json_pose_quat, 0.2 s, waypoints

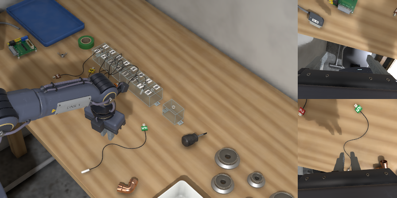R 423 -378 86, 13 7 -99, 10 -99 -6, 16. L 409 180 150, 0 0 -100, 0 -100 0, 110. Camera -227 -1017 1191, 55 41 -72, 61 -79 2
{"right": {"position": [0.423, -0.378, 0.086], "rotation": [0.031, -0.996, -0.048, -0.065], "gripper": 0.016}, "left": {"position": [0.409, 0.180, 0.150], "rotation": [0.001, -1.000, 0.000, 0.001], "gripper": 0.110}}

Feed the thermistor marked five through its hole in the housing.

{"right": {"position": [0.391, -0.385, 0.062], "rotation": [0.010, -0.999, -0.026, -0.018]}, "left": {"rotation": [0.000, -1.000, 0.000, 0.000]}}
